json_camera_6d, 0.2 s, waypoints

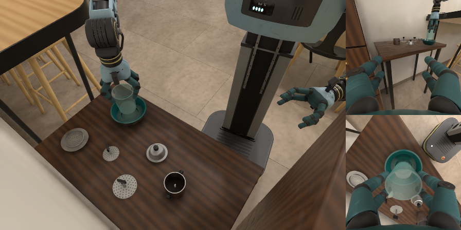R -160 -69 726, 5 60 80, 98 -20 9, 54, tips 19 -35 131, 19 36 131, -19 35 131, -19 -35 131. L 387 -15 724, -92 38 -13, -38 -74 55, 85, tips 19 51 131, 19 -51 131, -19 -51 131, -19 51 131. Base. Camera 654, -5 -60 -80
{"right": {"position": [-0.160, -0.069, 0.726], "rotation": [-0.210, -0.777, 0.593, 0.976, -0.196, 0.089], "gripper": 0.054, "thumb": [0.019, -0.035, 0.131], "index": [0.019, 0.036, 0.131], "middle": [-0.019, 0.035, 0.131], "ring": [-0.019, -0.035, 0.131]}, "left": {"position": [0.387, -0.015, 0.724], "rotation": [-0.110, -0.555, -0.824, -0.384, -0.741, 0.551], "gripper": 0.085, "thumb": [0.019, 0.051, 0.131], "index": [0.019, -0.051, 0.131], "middle": [-0.019, -0.051, 0.131], "ring": [-0.019, 0.051, 0.131]}, "base": [0.000, 0.000, 0.000]}

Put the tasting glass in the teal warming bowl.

{"right": {"position": [-0.160, -0.066, 0.731], "rotation": [-0.210, -0.777, 0.593, 0.977, -0.196, 0.090], "gripper": 0.039, "thumb": [0.019, -0.026, 0.130], "index": [0.019, 0.021, 0.128], "middle": [-0.019, 0.021, 0.129], "ring": [-0.019, -0.021, 0.128]}, "left": {"position": [0.387, -0.015, 0.724], "rotation": [-0.108, -0.555, -0.825, -0.384, -0.742, 0.549], "gripper": 0.086, "thumb": [0.019, 0.051, 0.131], "index": [0.019, -0.051, 0.131], "middle": [-0.019, -0.051, 0.131], "ring": [-0.019, 0.051, 0.131]}, "base": [0.000, 0.000, 0.000]}
